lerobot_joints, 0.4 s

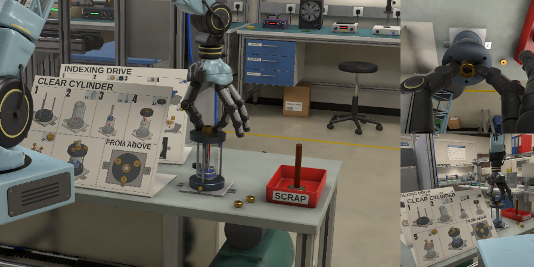R joints -20 30 -26 105 17 49 53, 701 1 179, 0 0 -100, 39 -92 0, 24, tips 0 -25 175, 30 94 176, 0 23 178, -30 95 176. Torso joints 476. Camera -582 -1121 602, 72 65 -26, 67 -74 2
{"j1.pos": -20.2, "j2.pos": 30.2, "j3.pos": -26.2, "j4.pos": 104.7, "j5.pos": 17.2, "j6.pos": 49.0, "j7.pos": 52.7, "grip.pos": 16, "thumb_x.pos": 0.0, "thumb_y.pos": -24.6, "thumb_z.pos": 175.1, "index_x.pos": 30.3, "index_y.pos": 94.3, "index_z.pos": 175.9, "middle_x.pos": 0.0, "middle_y.pos": 22.6, "middle_z.pos": 177.7, "ring_x.pos": -30.3, "ring_y.pos": 95.2, "ring_z.pos": 176.3, "t1.pos": 475.5}

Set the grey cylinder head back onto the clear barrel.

{"j1.pos": -20.0, "j2.pos": 30.8, "j3.pos": -25.9, "j4.pos": 105.1, "j5.pos": 17.6, "j6.pos": 47.9, "j7.pos": 52.3, "grip.pos": 6, "thumb_x.pos": 0.0, "thumb_y.pos": -10.9, "thumb_z.pos": 170.1, "index_x.pos": 30.3, "index_y.pos": 94.4, "index_z.pos": 175.8, "middle_x.pos": 0.0, "middle_y.pos": 3.2, "middle_z.pos": 170.1, "ring_x.pos": -30.3, "ring_y.pos": 94.8, "ring_z.pos": 176.4, "t1.pos": 475.6}
